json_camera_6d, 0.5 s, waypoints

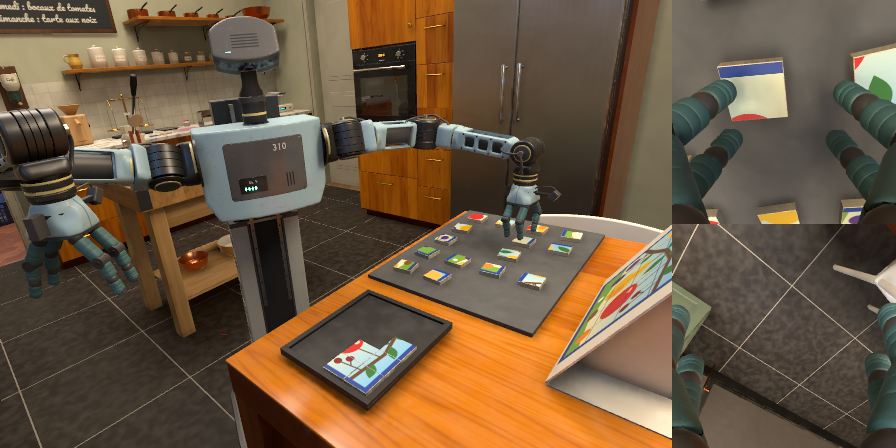R -382 88 599, 9 93 37, 99 -6 -10, 112, tips 19 -66 131, 19 66 131, -19 66 131, -19 -66 131. L 519 15 1109, 8 93 35, -77 29 -58, 59, tips 19 38 131, 19 -37 131, -19 -37 131, -19 38 131. Base. Camera 526, -9 -93 -36
{"right": {"position": [-0.382, 0.088, 0.599], "rotation": [0.068, -0.373, 0.926, 0.994, -0.056, -0.095], "gripper": 0.112, "thumb": [0.019, -0.066, 0.131], "index": [0.019, 0.066, 0.131], "middle": [-0.019, 0.066, 0.131], "ring": [-0.019, -0.066, 0.131]}, "left": {"position": [0.519, 0.015, 1.109], "rotation": [0.638, 0.221, -0.738, -0.765, 0.287, -0.576], "gripper": 0.059, "thumb": [0.019, 0.038, 0.131], "index": [0.019, -0.037, 0.131], "middle": [-0.019, -0.037, 0.131], "ring": [-0.019, 0.038, 0.131]}, "base": [0.000, 0.000, 0.000]}

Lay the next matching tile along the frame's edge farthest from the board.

{"right": {"position": [-0.382, 0.088, 0.599], "rotation": [0.068, -0.373, 0.925, 0.994, -0.056, -0.095], "gripper": 0.112, "thumb": [0.019, -0.066, 0.131], "index": [0.019, 0.066, 0.131], "middle": [-0.019, 0.066, 0.131], "ring": [-0.019, -0.066, 0.131]}, "left": {"position": [0.538, 0.012, 1.125], "rotation": [0.707, 0.193, -0.680, -0.701, 0.318, -0.638], "gripper": 0.059, "thumb": [0.019, 0.038, 0.131], "index": [0.019, -0.037, 0.131], "middle": [-0.019, -0.037, 0.131], "ring": [-0.019, 0.038, 0.131]}, "base": [0.000, 0.000, 0.000]}
